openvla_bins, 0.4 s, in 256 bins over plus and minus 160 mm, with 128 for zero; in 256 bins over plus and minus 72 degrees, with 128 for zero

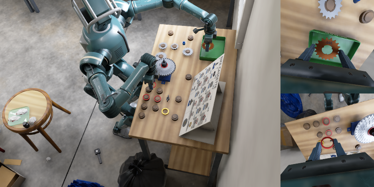R 67 -53 1549, 12 53 84, 24 -84 49, 41. L 434 -313 1781, 13 54 83, 24 -83 50, 79. Base. Camera 1462, -13 -53 -84

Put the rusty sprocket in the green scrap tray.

128 128 128 128 128 128 73 145 126 140 128 128 128 160 128 128 128
